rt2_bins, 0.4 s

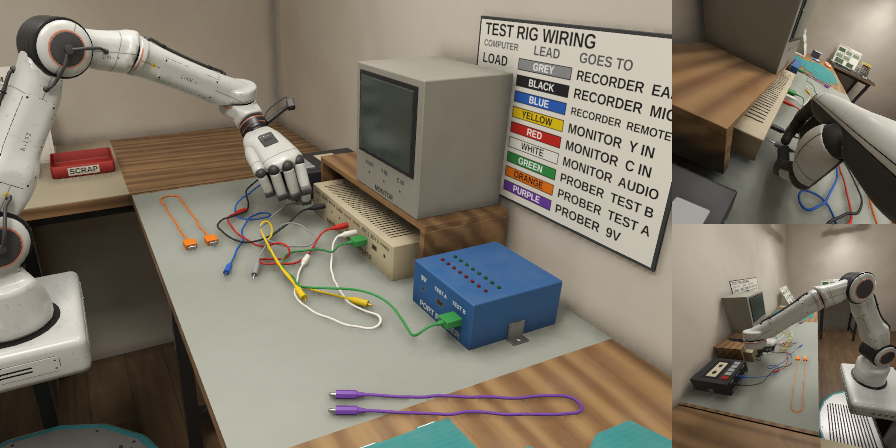R 669 33 34, 25 -16 -95, -2 -99 16, 0, tips 25 53 154, 26 78 156, 9 64 89, -15 61 79, -31 59 72. Base. Camera 223 -1093 519, 39 83 -40, 90 -43 0

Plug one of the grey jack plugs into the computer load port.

0 129 128 127 128 128 128 255 128 128 128 128 128 128 128 128 128 128 128 128 128 128 128 128 128 128
